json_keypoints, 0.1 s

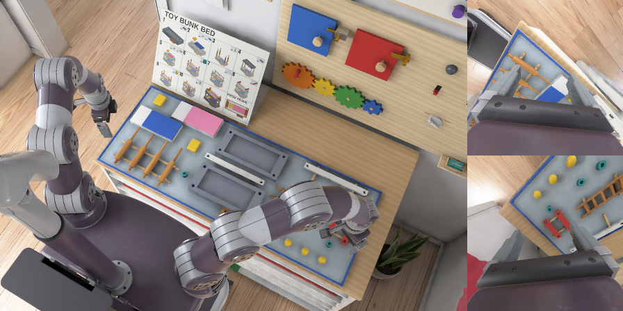R 367 -481 872, 0 1 -100, 49 87 1, 94. L 374 372 832, -1 1 -100, 87 50 -1, 93. Base. Camera -105 -379 2188, 38 21 -90, 47 -88 -1
{"right": {"points": [367.3, -482.1, 992.3, 339.3, -530.2, 871.6, 395.5, -431.0, 872.9]}, "left": {"points": [374.8, 371.2, 952.2, 422.4, 400.1, 831.8, 324.6, 343.7, 832.5]}, "base": [0.0, 0.0, 0.000]}

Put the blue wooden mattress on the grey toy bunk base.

{"right": {"points": [367.7, -485.0, 987.9, 338.9, -534.2, 867.9, 395.8, -435.4, 867.9]}, "left": {"points": [421.7, 336.0, 933.4, 474.4, 352.4, 813.3, 368.4, 319.5, 813.6]}}
